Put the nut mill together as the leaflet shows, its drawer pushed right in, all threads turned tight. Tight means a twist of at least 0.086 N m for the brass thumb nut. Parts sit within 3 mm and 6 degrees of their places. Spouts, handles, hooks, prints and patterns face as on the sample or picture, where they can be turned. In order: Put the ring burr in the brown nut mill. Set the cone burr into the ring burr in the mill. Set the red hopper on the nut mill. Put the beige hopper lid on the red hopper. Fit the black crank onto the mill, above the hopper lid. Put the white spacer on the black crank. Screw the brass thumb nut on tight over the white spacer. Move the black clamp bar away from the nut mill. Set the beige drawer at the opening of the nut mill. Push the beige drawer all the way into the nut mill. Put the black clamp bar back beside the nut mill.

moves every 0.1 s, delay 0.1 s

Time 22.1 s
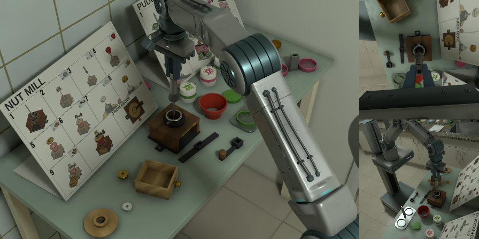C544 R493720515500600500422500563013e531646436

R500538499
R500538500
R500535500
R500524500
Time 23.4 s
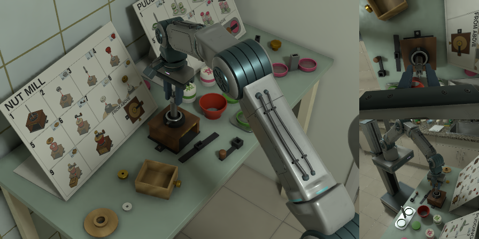C544 R493741515500600500422500563027e528652439

R500496500
R500491500
R501481500
R501472501
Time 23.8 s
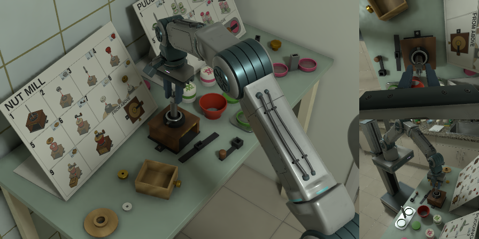C544 R493739515500600500422500563027e528651439

R504473504500500500540
R510485508500500500540
R518503514500500500540
R525519519500500500540
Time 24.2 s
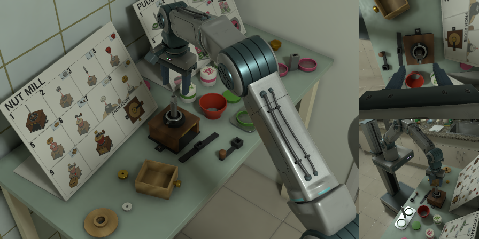C544 R495730517500600500422500563069e530649438

R530530524499499500533
R533536527
R535537528
R536538528
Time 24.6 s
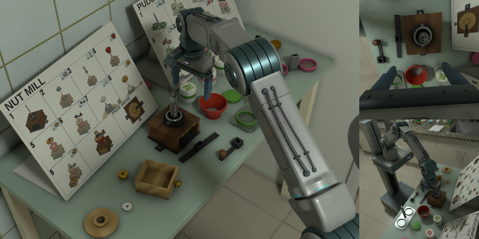C544 R509744528500600499422500562103e535658448

R534536527
R531533525
R524527519501499499500
R515520512
